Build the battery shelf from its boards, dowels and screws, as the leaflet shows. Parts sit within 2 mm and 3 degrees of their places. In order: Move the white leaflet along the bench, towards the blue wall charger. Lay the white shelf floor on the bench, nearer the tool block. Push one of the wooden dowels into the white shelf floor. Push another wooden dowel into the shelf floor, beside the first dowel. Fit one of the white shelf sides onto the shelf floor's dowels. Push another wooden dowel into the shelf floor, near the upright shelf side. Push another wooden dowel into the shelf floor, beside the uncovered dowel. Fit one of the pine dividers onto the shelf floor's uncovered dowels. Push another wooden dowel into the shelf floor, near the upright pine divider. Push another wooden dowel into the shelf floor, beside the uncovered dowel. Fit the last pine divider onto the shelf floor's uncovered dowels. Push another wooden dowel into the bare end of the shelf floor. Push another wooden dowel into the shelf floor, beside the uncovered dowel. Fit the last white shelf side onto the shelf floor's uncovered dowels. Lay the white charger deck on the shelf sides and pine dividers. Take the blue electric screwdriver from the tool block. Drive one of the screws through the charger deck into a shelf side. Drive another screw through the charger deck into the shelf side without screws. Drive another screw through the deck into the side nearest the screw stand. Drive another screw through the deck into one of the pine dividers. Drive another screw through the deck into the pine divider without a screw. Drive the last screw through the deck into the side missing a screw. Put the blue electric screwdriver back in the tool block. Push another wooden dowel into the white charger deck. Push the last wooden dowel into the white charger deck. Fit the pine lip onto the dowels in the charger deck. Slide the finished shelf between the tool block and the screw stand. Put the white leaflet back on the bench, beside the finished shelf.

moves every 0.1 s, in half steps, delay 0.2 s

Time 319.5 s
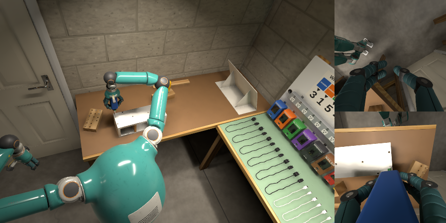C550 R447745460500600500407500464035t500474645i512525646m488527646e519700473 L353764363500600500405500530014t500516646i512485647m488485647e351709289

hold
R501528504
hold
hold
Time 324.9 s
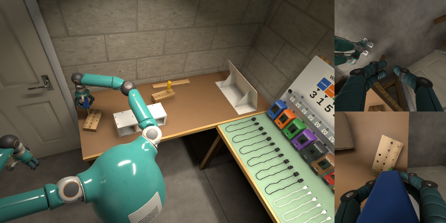C550 R396764474500600500406500466035t500474645i512526646m488527646e469711467 L352764364500600500405500530014t500516646i512485647m488485647e351708289

hold
hold
R500504503
R501492501
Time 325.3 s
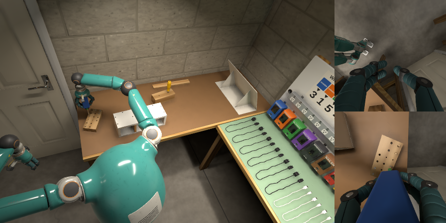C550 R396764474500600500406500466035t500474645i512526646m488527646e469711467 L352764363500600500405500530014t500516646i512485647m488485647e351709289

R500474500
R500454500
R499442499
R503440497e499468484
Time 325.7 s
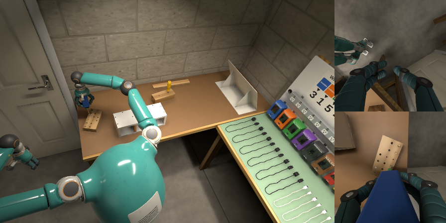C550 R396760475501600499406500466035t500474645i512526646m488527646e469710466 L352764364500600500405500530014t500516646i512485647m488485647e351709289

R520434489
R544430482
R566442470
R585454463e586466521
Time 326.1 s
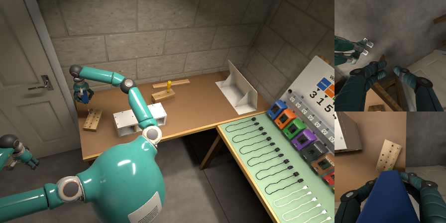C550 R400746472501600500406501466035t500474645i512526646m488527646e473702465 L352764364500600500405500530014t500516646i512485647m488485647e351708289

R593462458
R593464458
R592464456
R595464456497500500500
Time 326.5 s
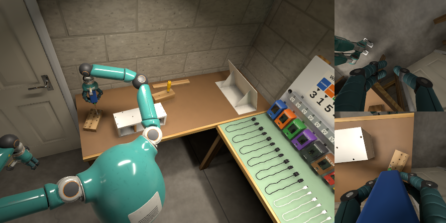C550 R417738465500600500406501466035t500474645i512526646m488527646e487697469 L352764364500600500405500530014t500516646i512485647m488485647e351708289

R595464456e583482499
R595470456e582484494
R592484456e579494494
R586498459e576500494
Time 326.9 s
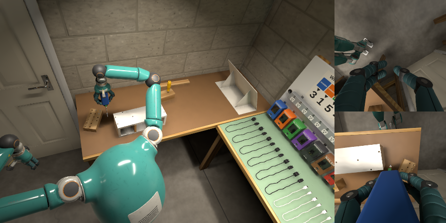C550 R437731456500600500406500466035t500474645i512526646m488527646e505694470 L352764364500600500405500530014t500516646i512485647m488485647e351709289

R565508469
R542508480
R517508492
hold
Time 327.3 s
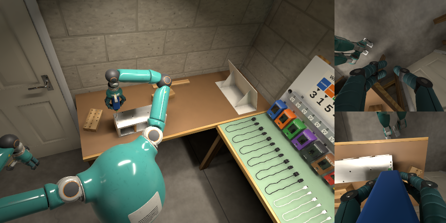C550 R454732448500600500406500466035t500474645i512526646m488527646e523694469 L353764364500600500405500530014t500516646i512485647m488485647e351708289

R500498500
hold
hold
hold
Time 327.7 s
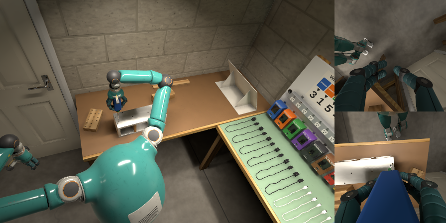C550 R455732448501600500406501466035t500474645i512526646m488527646e523694469 L352764364500600500405500530014t500516646i512485647m488485647e351708289

hold
R493504496
R487510493
R489514494
R494516497
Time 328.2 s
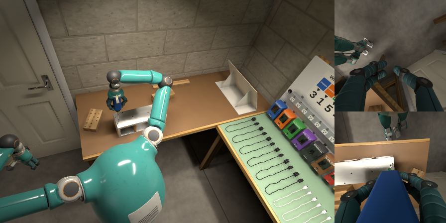C550 R454733447501600500406500466035t500474645i512526646m488527646e522694469 L352764364500600500405500530014t500516646i512485647m488485647e351708289

R499516499
R500514500
R500514500
R500514500
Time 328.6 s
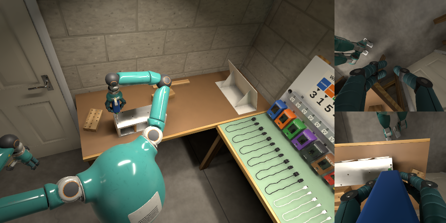C550 R453736447501600500406501466035t500474645i512526646m488527646e521695470 L352764364500600500405500530014t500516646i512485647m488485647e351708289

R500514500
R500512500
R500510500
R500510500
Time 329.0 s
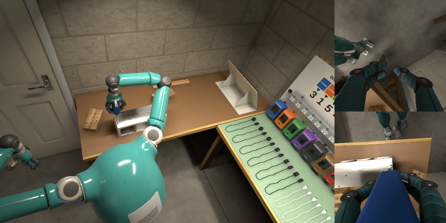C550 R453740447501600500406501466035t500474645i512526646m488527646e522696471 L352764364500600500405500530014t500516646i512485647m488485647e351708289

R500512500
hold
R501512501
hold
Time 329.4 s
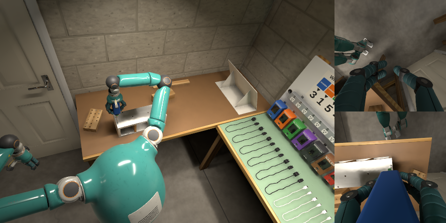C550 R453740446500600500406500466035t500474645i512526646m488527646e522696471 L352764363500600500405500530014t500516646i512485647m488485647e351708289

hold
hold
R501514501
hold
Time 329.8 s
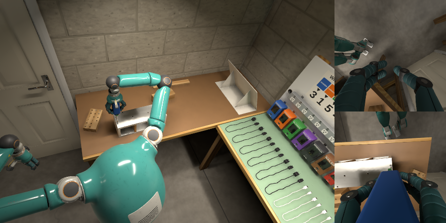C550 R453740447500600500406500466035t500474645i512526646m488527646e522696471 L352765364500600500405500530014t500516646i512485647m488485647e351708289

R501516499
hold
R501518501
R501520501
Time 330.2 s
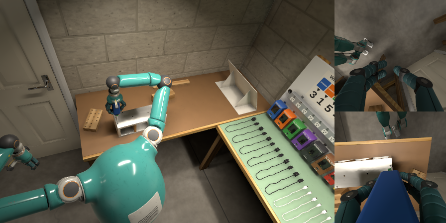C550 R453741447500600500406500466035t500474645i512525646m488527646e522697471 L352764364500600500405500530014t500516646i512485647m488485647e351708289

hold
R501522501
R501522501
R501522501
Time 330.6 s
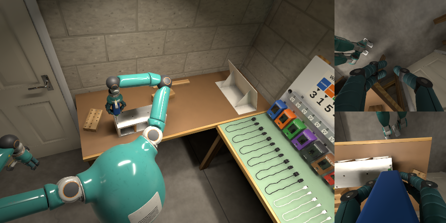C550 R453741447500600501406500466035t500474645i512525646m488527646e522697471 L352764363500600500405500530014t500516646i512485647m488485647e351708289

R501522501
hold
hold
hold
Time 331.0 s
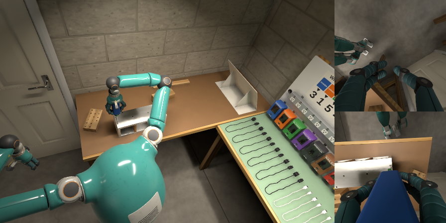C550 R453741447500600501406500466035t500474645i512525646m488527646e522697471 L352764363500600500405500530014t500516646i512485647m488485647e351708289

hold
hold
R501520501
hold
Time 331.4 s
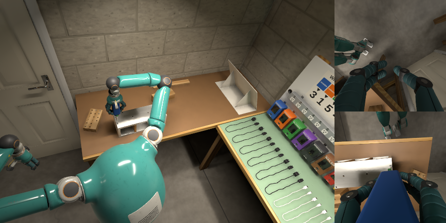C550 R453742447500600501406500465035t500474645i512525646m488527646e522697471 L352764363500600500405500530014t500516646i512485647m488485647e351708289

R503520500
R501522501
R501522501
R501522501
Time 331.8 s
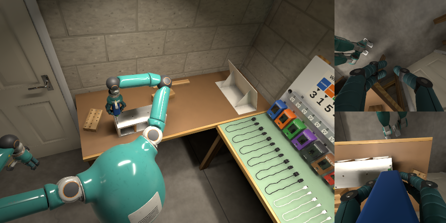C550 R453742446500600501406500465035t500474645i512525646m488527646e522697471 L352764363500600500405500530014t500516646i512485647m488485647e351708289

R501524501
R501524501
R501524501
R501526501
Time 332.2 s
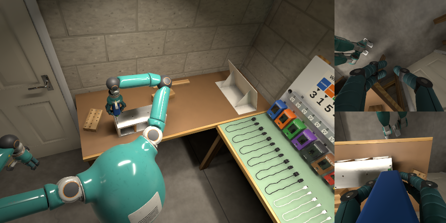C550 R453742446500600501406500465035t500474645i512525646m488527646e522697471 L352764363500600500405500530014t500516646i512485647m488485647e351708289

R501526501
R501526501
R501528501
hold
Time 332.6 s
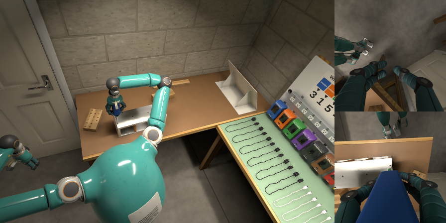C550 R453743446500600501406500465035t500474645i512525646m488527646e522697471 L352764363500600500405500530014t500516646i512485647m488485647e351708289

hold
hold
hold
R503526503
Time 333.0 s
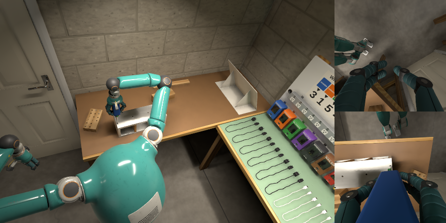C550 R453743446500600501406500465035t500474645i512525646m488527646e522697471 L352764363500600500405500530014t500516646i512485647m488485647e351708289

hold
R501526501
R501526501
R501526501
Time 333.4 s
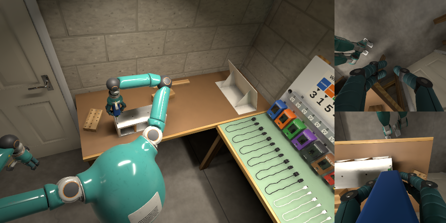C550 R453744446500600501406500465035t500474645i512525646m488527646e522698471 L352764363500600500405500530014t500516646i512485647m488485647e351708289

R501526501
R501528501
hold
hold
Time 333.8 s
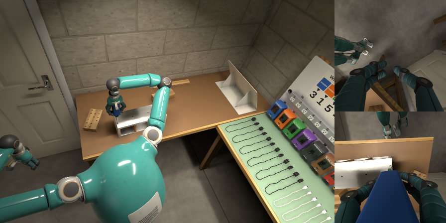C550 R453744446500600501406500465035t500474645i512525646m488527646e522698471 L352764363500600500405500530014t500516646i512485647m488485647e351708289

R503528503
hold
R501528501
hold
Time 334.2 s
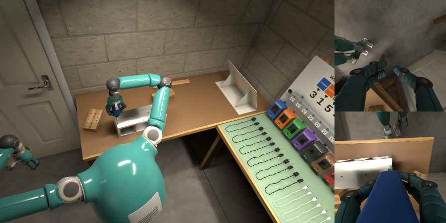C550 R453744446500600501406500465035t500474645i512525646m488527646e522698471 L352764363500600500405500530014t500516646i512485647m488485647e351708289

R501528501
hold
hold
hold
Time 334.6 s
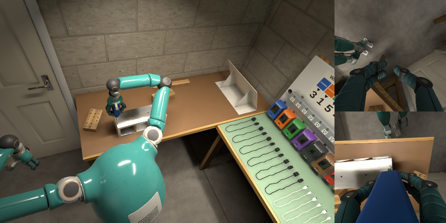C550 R453744446500600501406500465035t500474645i512525646m488527646e522698471 L352764363500600500405500530014t500516646i512485647m488485647e351708289

hold
hold
R501526501
hold
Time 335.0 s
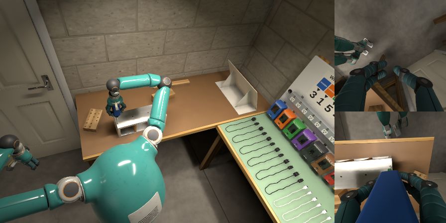C550 R453745446500600501406500465035t500474645i512525646m488527646e522698471 L352764363500600500405500530014t500516646i512485647m488485647e351708289

R503526503
hold
R501526501
R501528501
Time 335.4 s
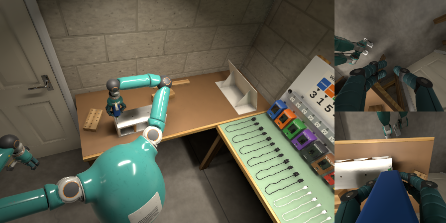C550 R453745446500600501406500465035t500474645i512525646m488527646e522698471 L352764363500600500405500530014t500516646i512485647m488485647e351708289

hold
hold
R501528501
hold
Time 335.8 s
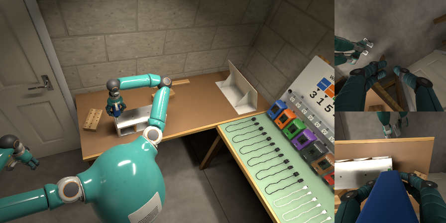C550 R453745446499600501406500465035t500474645i512525646m488527646e522698471 L352764363500600500405500530014t500516646i512485647m488485647e351708289

R503528503
hold
R501528501
R501528501
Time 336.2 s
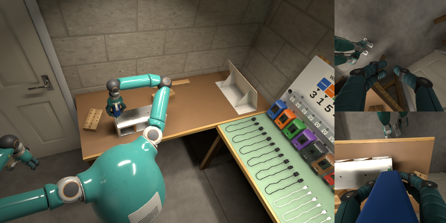C550 R453745446500600501407500464035t500474645i512525646m488527646e522698472 L352764363500600500405500530014t500516646i512485647m488485647e351708289

hold
hold
hold
hold
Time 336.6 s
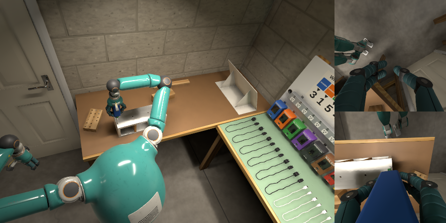C550 R453746446500600501407500464035t500474645i512525646m488527646e522698472 L352764363500600500405500530014t500516646i512485647m488485647e351708289

R503528503
hold
R501530501
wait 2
R501514504
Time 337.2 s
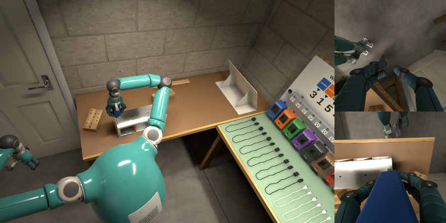C550 R453746446499600501407500464035t500474645i512525646m488527646e522698472 L353764363500600500405500530014t500516646i512485647m488485647e351708289

R501498504e501494496
R499476504
R492456508
R465462530
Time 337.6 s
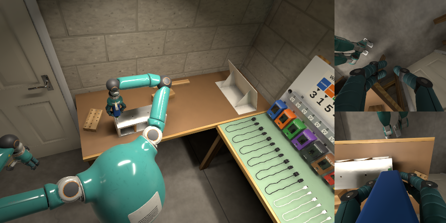C550 R453744447501600500406501465035t500474645i512526646m488527646e522697471 L352765364500600500405500530014t500516646i512485647m488485647e351709289

R436482555
R422498569e436502507
R421504571e436502504
R428518566
